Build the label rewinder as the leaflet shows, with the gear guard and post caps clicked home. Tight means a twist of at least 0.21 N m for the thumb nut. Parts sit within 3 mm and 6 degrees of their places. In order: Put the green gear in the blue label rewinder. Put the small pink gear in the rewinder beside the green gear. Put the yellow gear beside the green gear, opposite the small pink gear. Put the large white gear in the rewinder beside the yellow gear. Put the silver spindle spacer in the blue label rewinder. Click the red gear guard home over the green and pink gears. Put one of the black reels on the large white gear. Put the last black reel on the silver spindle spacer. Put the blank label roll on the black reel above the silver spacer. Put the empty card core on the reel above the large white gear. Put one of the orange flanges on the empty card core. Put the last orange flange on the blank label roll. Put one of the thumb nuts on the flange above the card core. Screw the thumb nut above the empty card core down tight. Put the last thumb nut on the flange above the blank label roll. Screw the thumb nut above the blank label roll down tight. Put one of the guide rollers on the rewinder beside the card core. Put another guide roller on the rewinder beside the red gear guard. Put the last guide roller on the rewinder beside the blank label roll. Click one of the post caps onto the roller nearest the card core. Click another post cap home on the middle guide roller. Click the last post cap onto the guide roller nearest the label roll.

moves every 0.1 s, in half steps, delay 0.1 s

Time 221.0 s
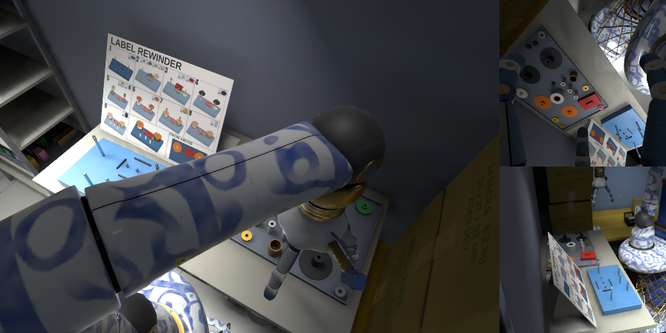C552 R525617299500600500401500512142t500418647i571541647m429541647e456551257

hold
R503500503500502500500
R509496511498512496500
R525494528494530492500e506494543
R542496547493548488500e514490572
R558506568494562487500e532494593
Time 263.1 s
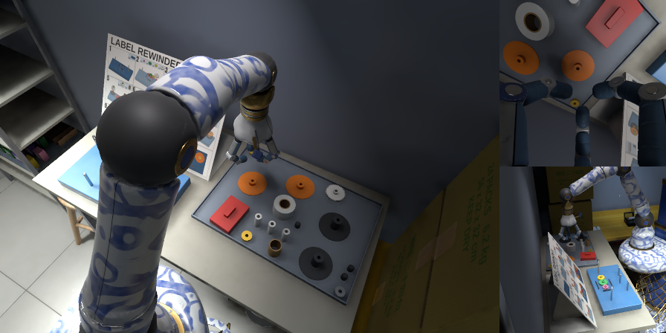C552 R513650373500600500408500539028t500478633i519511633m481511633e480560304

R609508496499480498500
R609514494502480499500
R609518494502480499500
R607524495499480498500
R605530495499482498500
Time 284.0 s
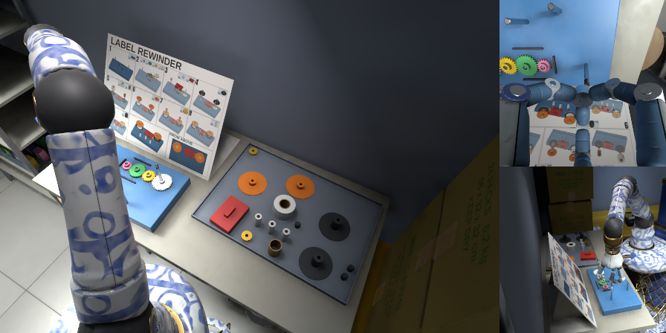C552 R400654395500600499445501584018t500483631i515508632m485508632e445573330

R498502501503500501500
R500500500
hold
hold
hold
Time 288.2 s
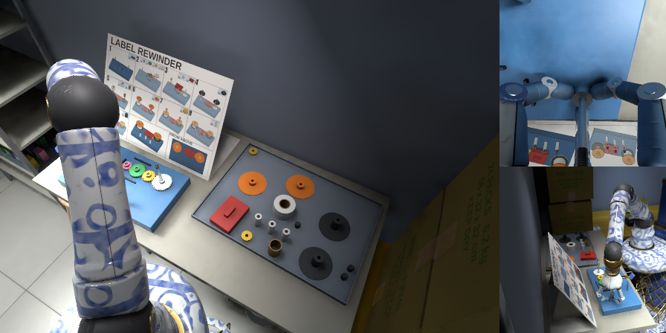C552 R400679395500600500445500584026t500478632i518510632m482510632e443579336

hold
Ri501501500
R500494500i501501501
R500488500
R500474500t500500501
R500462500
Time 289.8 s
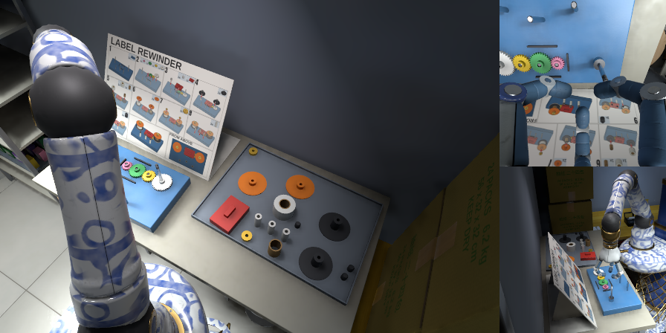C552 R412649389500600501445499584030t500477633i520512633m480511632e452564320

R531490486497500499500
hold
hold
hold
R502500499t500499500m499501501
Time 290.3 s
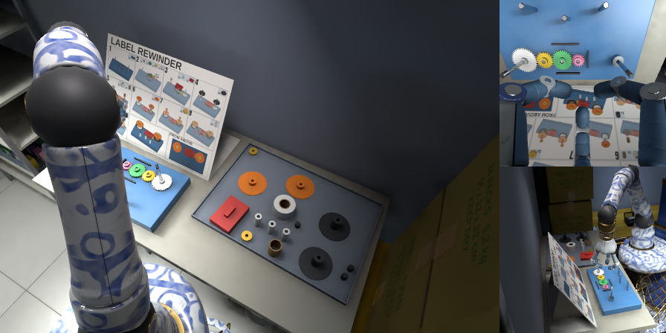C552 R418647387500600500445500584030t500477633i520512633m480511632e454562317

Rt500493506i506504506m493504507
Rt500475514i522513514m478513515
Rt500458515i536521515m464521515
Rt500455509i543524508m457525508
Rt500465501i530517501
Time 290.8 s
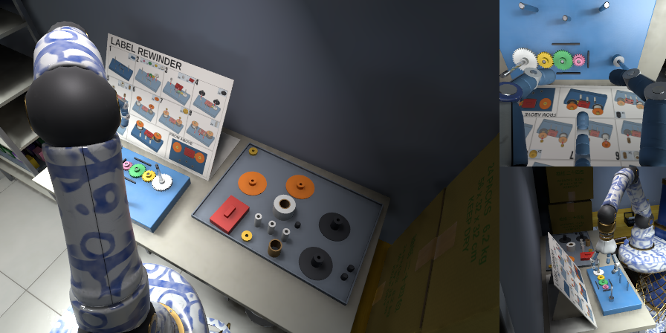C552 R418647387500600500445500584107t500438649i553531649m447531649e454562317

Rt500480497i518510497m482510497
hold
hold
R507500497500498500500t500505500i498499500m501499500
R515502494t500513500i492496500m507496500
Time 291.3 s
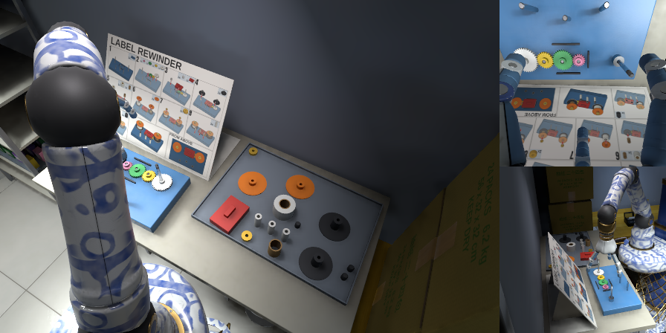C552 R418647386500600500445500583142t500419647i570540647m430540647e454562317

R518502492500498500500t500514500i489494500m510494500
R518502492t500510500i490494500m509495500
R527502488500496500500t500506500i491494500m509495500
R538504483t500504500i490494500m509495500
R548506479500494500500t500504500i490494500m509495500
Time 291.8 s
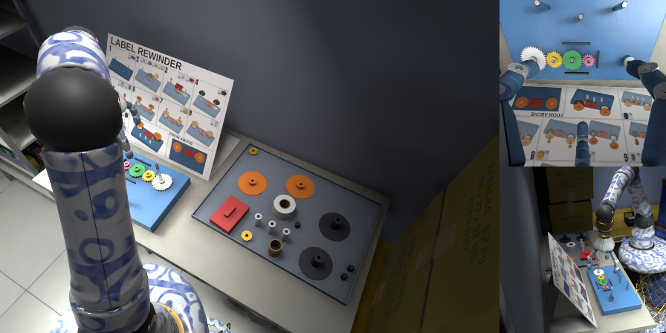C552 R425648383500600500443500582112t500435647i555531647m444532647e457560313

R553508477500494500500t500505500i490495500m509495500
R555506476500492500500t500507500i490495500m509495500
R555506476500492500500t500508500i490494500m509495500
R557508475497492499500t500508500i490494500m510495500
R557508475497492499500t500508500i490494500m510495500
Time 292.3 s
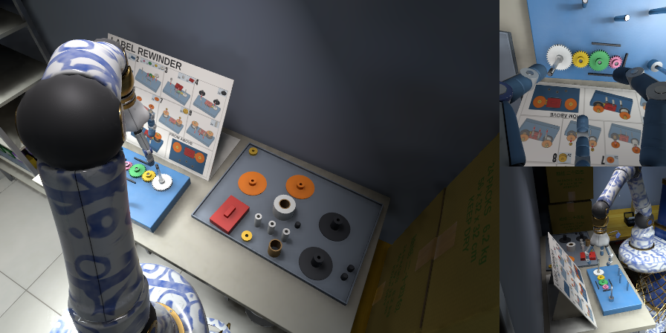C552 R440650377500600500437500578085t500445647i540523647m457525647e460556305

R554508474500492500500t500508500i490494500m510494500
R554508474500492500500t500508500i489494500m510494500
R555508476499492498500t500510500i489494500m511493500
R556510478499492498500t500512500i489494500m511493500
R557510475500492500500t500512499i495497499m511494499
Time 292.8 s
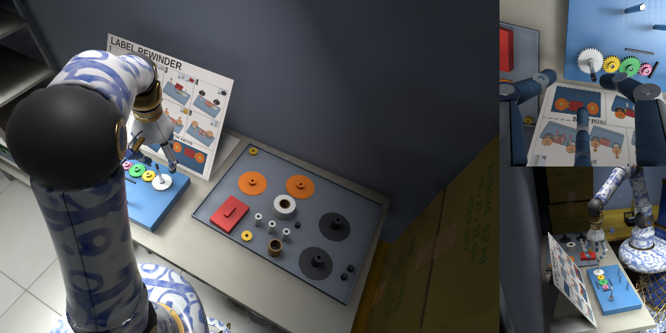C552 R454653371500600500431500573052t500459647i525515647m472516647e462554298

R556510473500492500500t500513499i495497499m506497499
R555510476499492498500t500513500m505498500
R555510476499492498500t500502500i495497499m504498499
R555510476499492498500t500506498i489493496m512493496
R557510475500492500500t500503500i500500501m500499500
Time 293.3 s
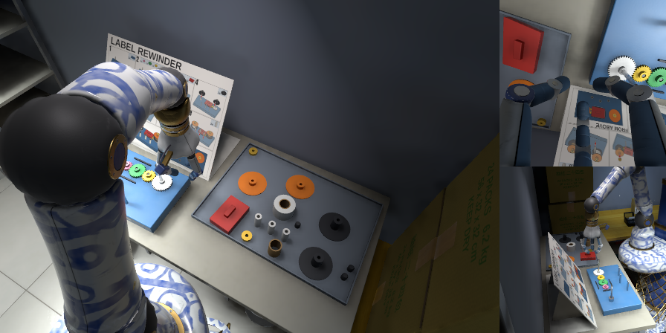C552 R469656364500600500426500567030t500472646i517510645m482511646e464553294

R556512473500492500500t500507498i496498498m505497498
R555514476499492498500t500499501i506503502m495503502
R553516477499492498500t500500501
R553516477500494500500
R550516476500494500500
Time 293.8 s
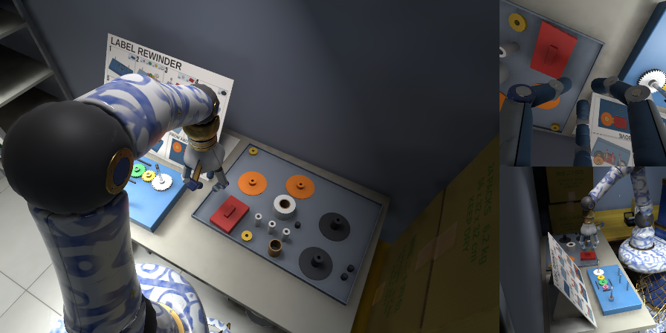C552 R483660358500600500421499562030t500476647i520511646m481511646e466552292

R547518477499494498500
R540520482499496498500
R534520487
R522520490500498500500
R512522493
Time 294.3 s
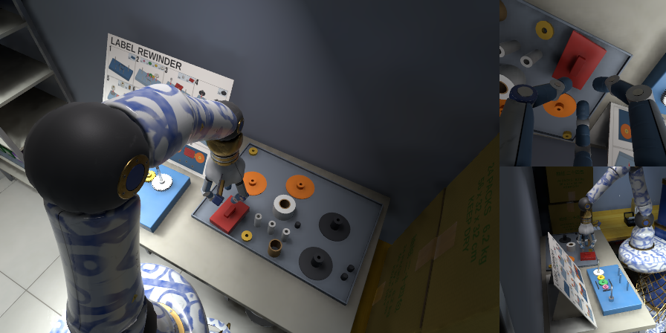C552 R493665354500600500419499559031t500476647i520511646m480512647e470553293

R504528498e520506511
R500530500
R502528499
R500524500
R500516500
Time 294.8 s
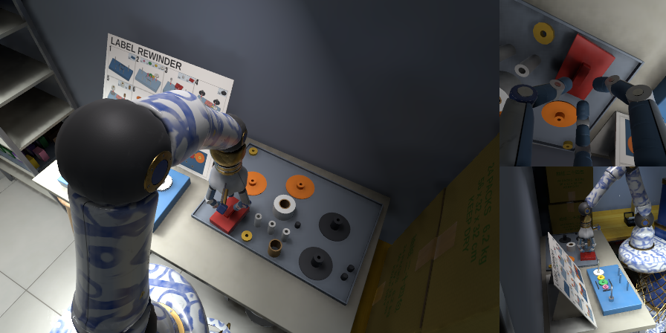C552 R494672353500600500419500559031t500476647i520511646m480512647e474555296

R500510500
R500504500
hold
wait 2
R499500498
R498500496
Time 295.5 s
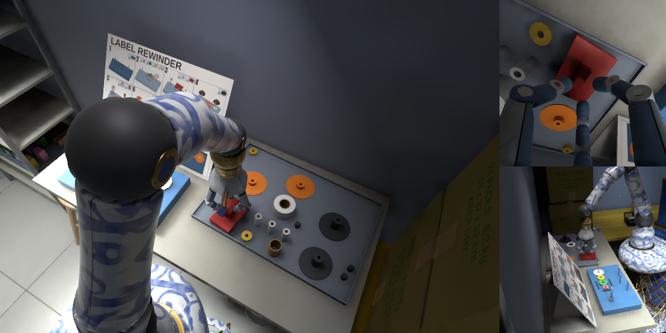C552 R494674353500600500419500559031t500476647i520511646m480512647e474555297

R498502495
R497502493
R498504495
R498508496
R499510498
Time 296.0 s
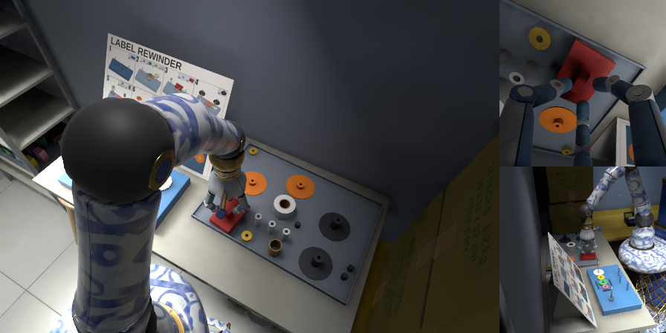C552 R493674352500600500419500559031t500476647i520511646m480512647e474555297

R500510500
R500510500
R500512500
R500512500t500506500i496498500m504497500
R500510500
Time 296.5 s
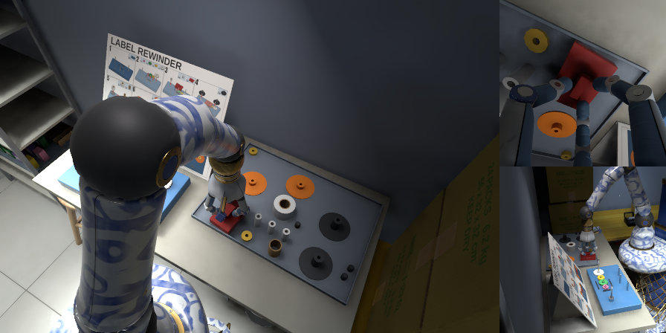C552 R493677352500600500419499559031t500476647i520511646m480512647e476556299

R500508500t500506500m504497500
R500504500t500501500i496498500m505498500
Ri496498500m505497500
R500504500500502500500
Ri496497500m506497500
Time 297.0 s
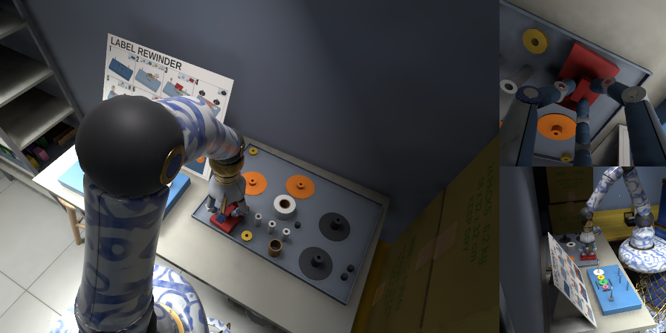C552 R493678352500600501419500559020t500481647i515509647m484509647e476556299

R499506498498500501500i500499500m506497499
Rm506496499
R500500500500500500500m507496499
hold
Rm507496499
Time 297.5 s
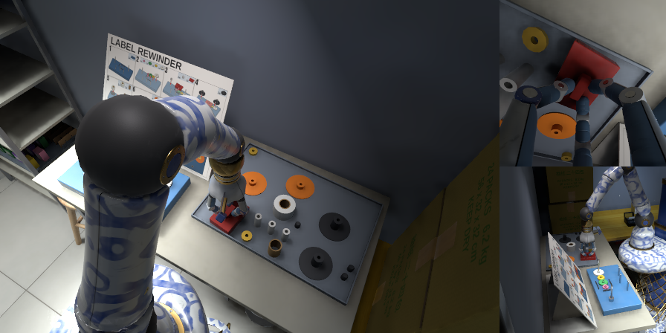C552 R493678352500600501420500559018t500480647i515508647m488507648e476556299

Rm507495498
Rm507495498
Rt500505498i496498498m506496496
Rt500507497i494497497m507495495
Rt500510496i490495495m511492492
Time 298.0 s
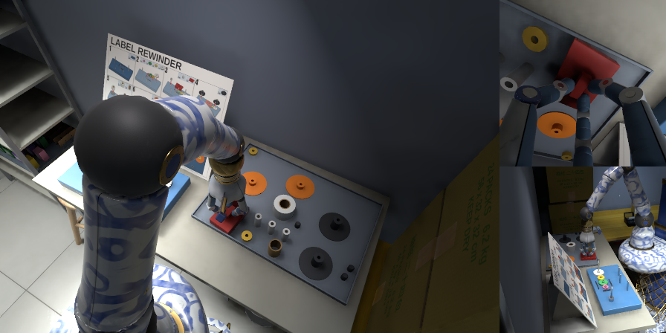C552 R493678352500600501420500559014t500480647i512507646m492507647e476556299

Rt500511495i490494495m511491492
Ri493494496
Ri496495498m509490494
Rt500510496m508490494
hold
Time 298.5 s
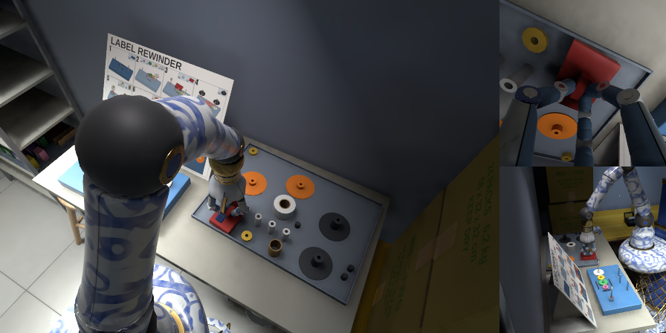C552 R493678352500600501420500559009t500481647i509507645m495507646e476556299

hold
R500488500
R500474500i497494497m507489494
R496448502500502500500
R489424505500504500500
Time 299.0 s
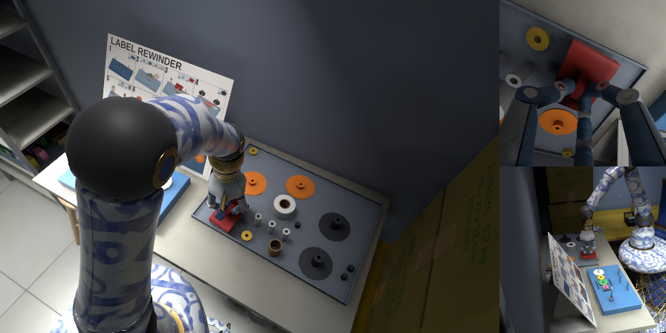C552 R493672352500600501420500560009t500481647i509506645m495506646e473554296

R474408509500512500500m506490495
R460404518501520502500
R445414524499528503500
R437432530499534503500
R433452532498538501500t500511495i498495498m505489495
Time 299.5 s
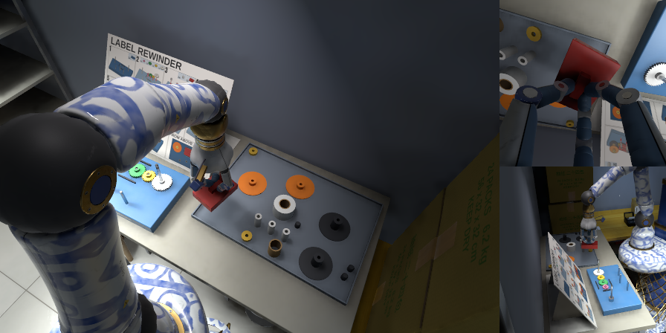C552 R482650357500600501434499575009t500481647i509505645m495506646e462551286

R435468531500540500500
R439480529501540502500
R439486529501538502500
R440490528501538502500
R440494528501538502500
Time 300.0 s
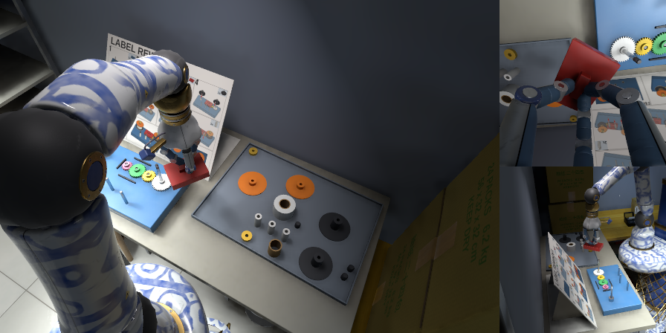C552 R465645365501600501464500593009t500480647i509505645m495505646e461551289

R442498528501540502500
R442500528501540502500
R442500528501540502500
R442500528501538502500
R440500528501538502500t500512494i499495498m504489495
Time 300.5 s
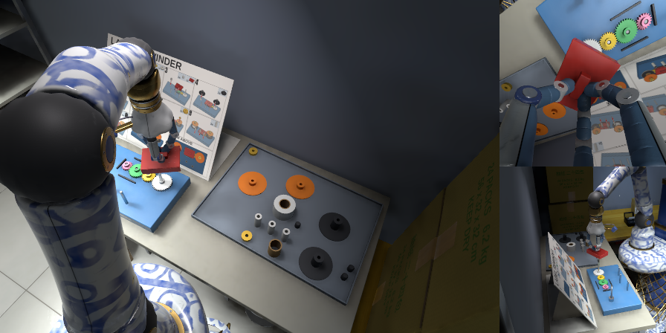C552 R450644372501600501500499600009t500480647i509505645m495505646e461553296

R439500529501540502500
R437502530501540502500
R435506531501538502500
R433514532500536500500
R435524531500534500500
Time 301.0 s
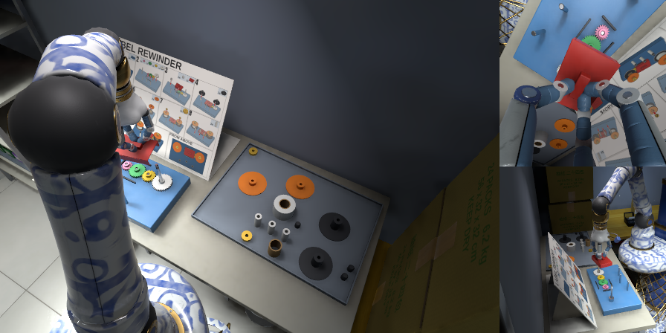C552 R433646380501600500534500594009t500480647i510505644m495505646e458557307

R452538521503524501500
R478552510503512501500
R495564502
R499570503t500513494i500495499m504490496
R501558502
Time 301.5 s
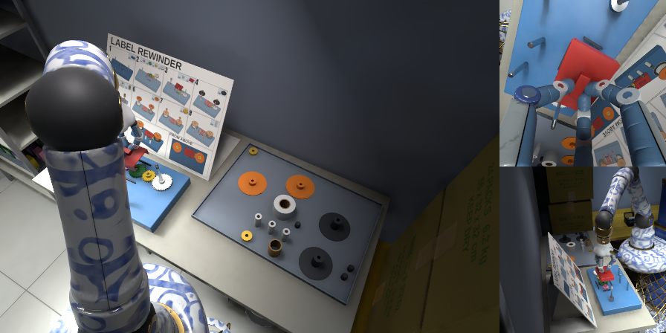C552 R426660383501600500545499589009t500480647i510505644m495505646e456562316

R502538499e507510516
R502516499
R502506499
hold
R500498500
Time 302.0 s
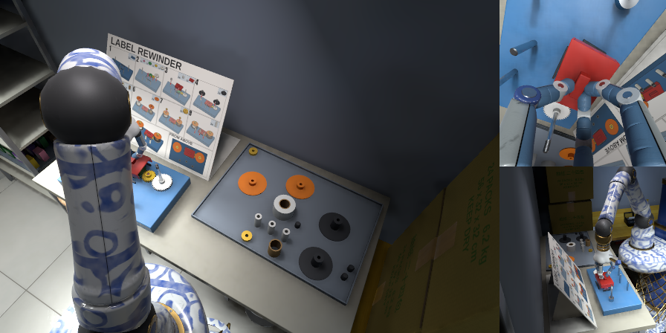C552 R426666383500600501545499589010t500480647i510505645m495505646e457563319

hold
hold
R502500499500502500500
R505502496498508501500
R505506496498512501500
R503508497
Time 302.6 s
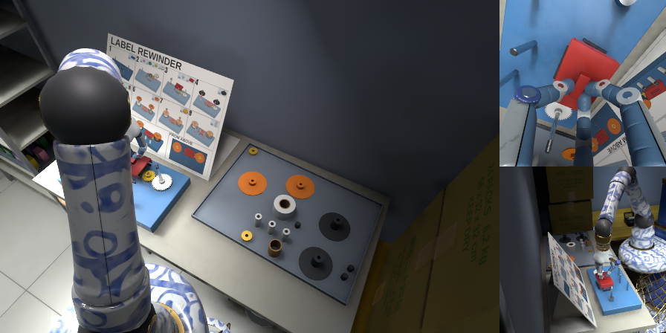C552 R427666383500600500549500587010t500480647i510505645m495505646e457563319

R502508499
R500508500
R500510500
R499510498
R500510500
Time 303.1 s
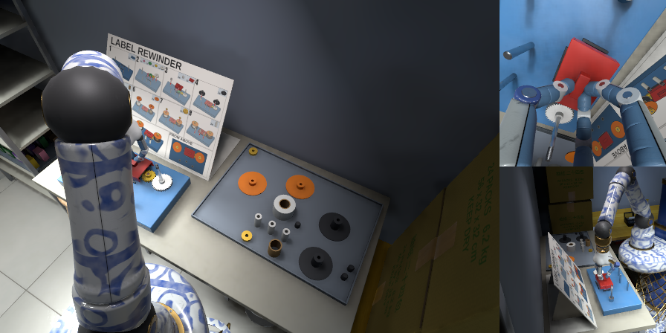C552 R427669383500600500550500587010t500480647i510505645m495505646e457564320

R500508500
R500508500
R502510499
R500510500
hold
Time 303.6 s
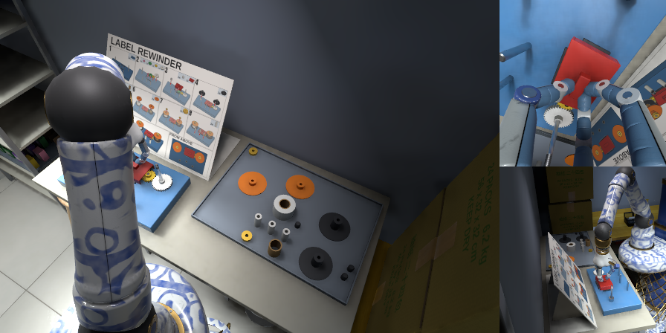C552 R427671383500600500550500587010t500481646i510505645m495506646e457564321

hold
R500508500
R500514500
R500518500
R498522501t500510497i493496496m509492494
R498522501
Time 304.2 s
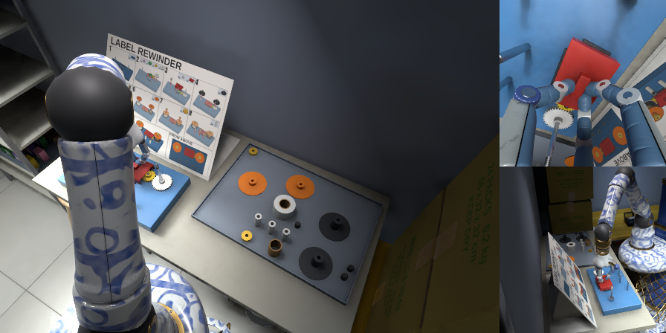C552 R427671383500600500550500587009t500481646i510506645m495506646e456564321

R498520501
R498514501
R498510501
R498504501
R498498501
hold
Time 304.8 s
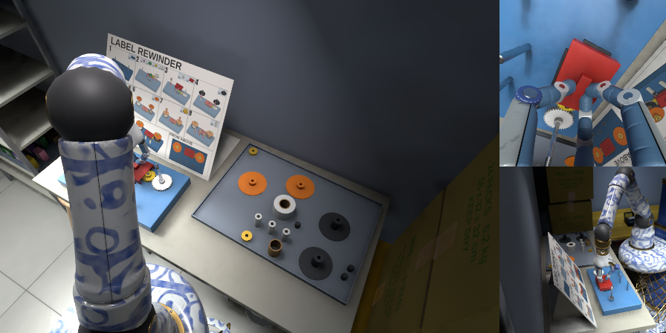C552 R427671382500600499550501587009t500482646i509507644m495507646e456564321

hold
Rt500507497i496496497m506493495
Rt500502499i498499499m502497498
Rt500499500i501500500m499500500
Rt500498500i501500500m499500500
Rt500498500i502501500m499500500
R500500500t500498500i503501500m498501500
Rt500495500i506502501m494502500
Rt500495500i507502501m487504500
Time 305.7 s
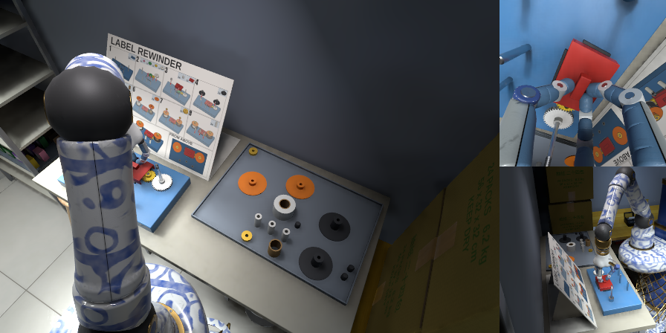C552 R427671383500600500550500587015t500479647i511509645m493509646e456564321

Ri506502501m488503500
Rt500499500i504501501m492501500
R500498500
R502488499
R504472498t500502500
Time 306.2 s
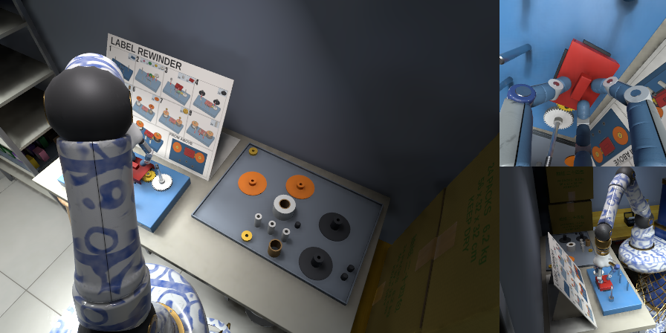C552 R427671382500600500550500587029t500475647i518510646m481511646e456564320

R514450492500498500500t500503500m500499500
R528432485500496500500t500499500i504502500m497501500
R551428471500494500500
R568434461498492501500
R583448455498490501500
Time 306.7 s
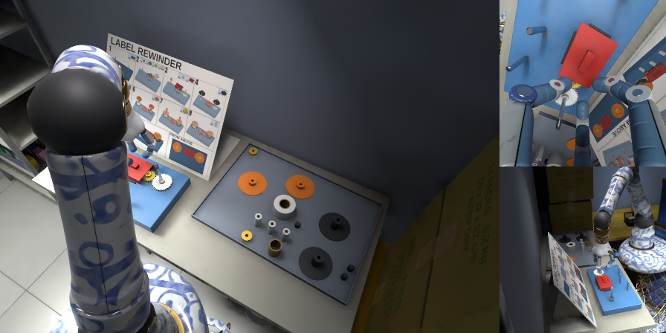C552 R435656378500600501547499588033t500475647i521512646m479512646e459557307

R591462453497490499500
R594472450499488498500
R596478449499488498500
R597484448497486499500
R597490448497486499500
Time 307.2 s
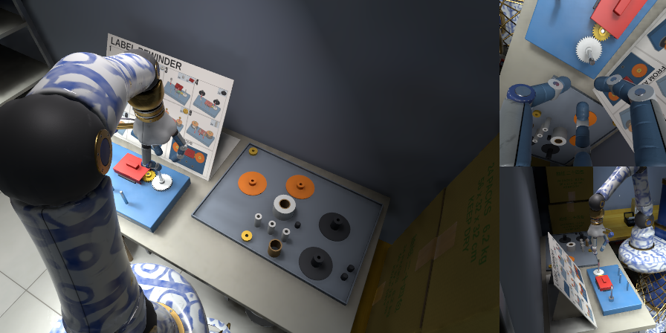C552 R459647366500600501538499593035t500474647i522512646m478512646e460551290

R597494448497486499500
R597496447499486498500
R597498448499486498500
R597498448499486498500
R597500448497486499500
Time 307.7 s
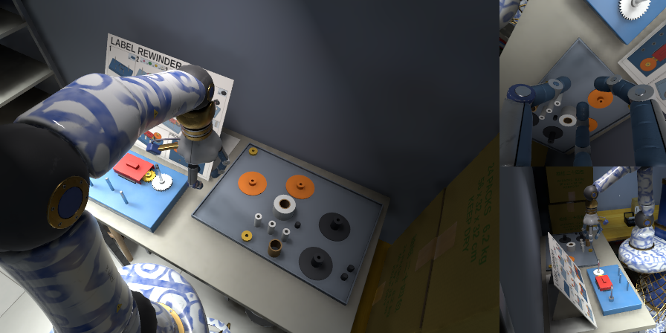C552 R484646352500600501525499597035t500474647i522512646m478512646e459550282

R599500448497484499500
R599502448499484498500
R597504448499486498500
R597508448499486498500
R597512448499486498500
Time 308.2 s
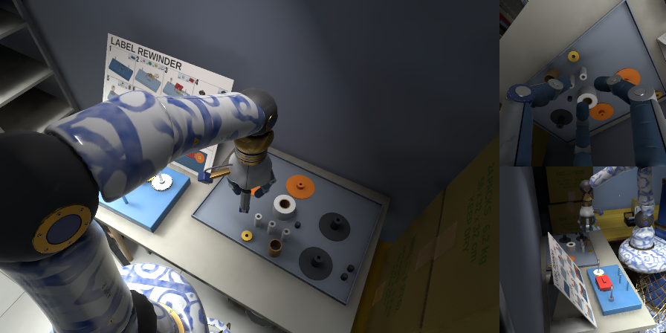C552 R510646339499600501512500599035t500474647i522512646m478512646e464551282

R597516448499488498500
R595520447498488496500
R594528450498488496500
R590538452499490498500
R584554457499490498500e565520518
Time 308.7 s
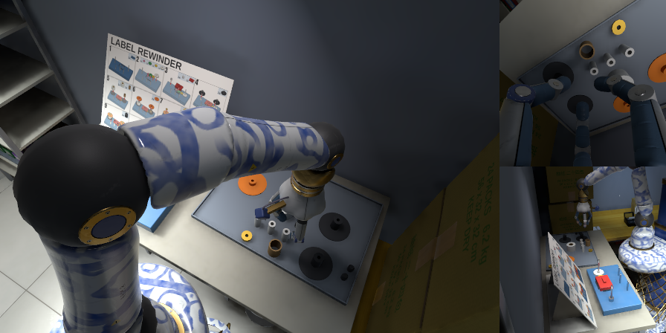C552 R535652326499600500500500600035t500474647i522512646m478512646e476553287

R569566463499492498500e566522515
R546570475
R526568489499498498500
R509552496
R502532499
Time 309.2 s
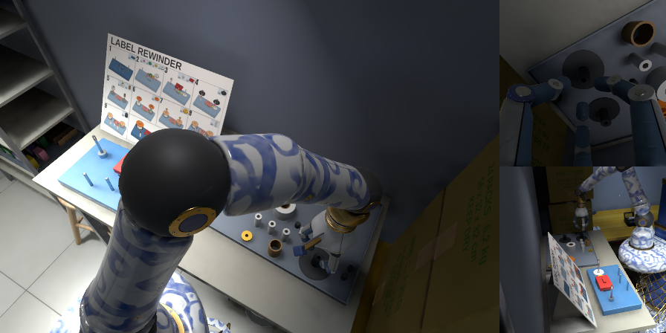C552 R548669319499600500495500600035t500474647i522512646m478512646e490559291

R498514501
hold
hold
R500500500
hold
R501502502
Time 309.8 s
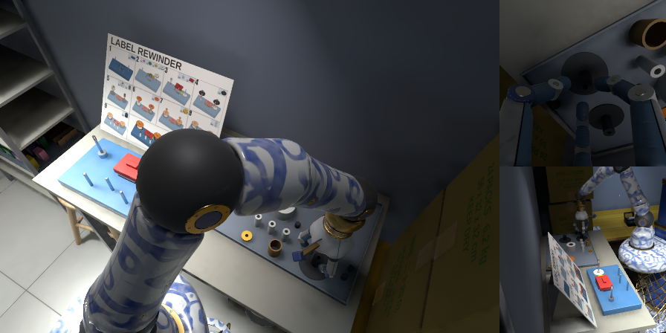C552 R548671319500600500495500600035t500474647i522512646m478512646e490559291

R502502505
R503502507
R502502505
R500506504
R499508503
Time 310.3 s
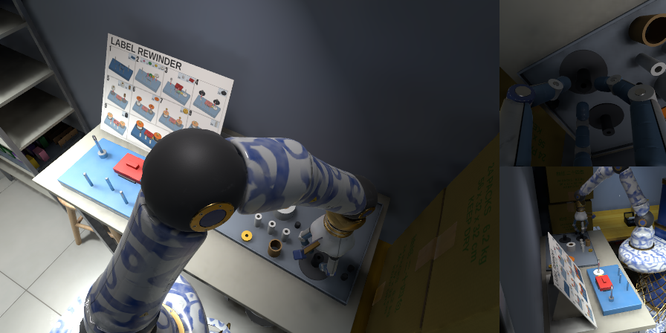C552 R549672320500600500495500600035t500474647i522512646m478512646e491560292

R500510500
R500510500
R500510500
R500510500
R500510500
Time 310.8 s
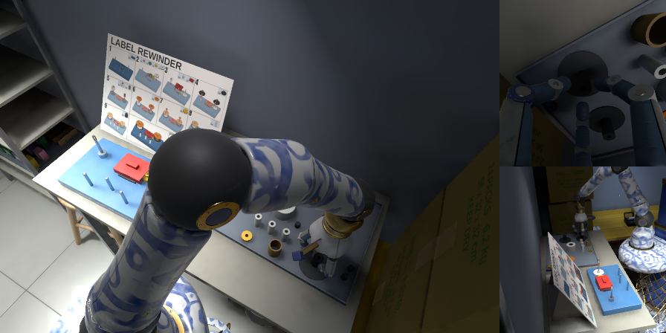C552 R549675320500600500495500600035t500474647i522512646m478512646e492560293

R500510500
R500510500
R500510500t500503500i498499500m502499500
R500510500t500505500i496498500m504498500
R500510500t500505500
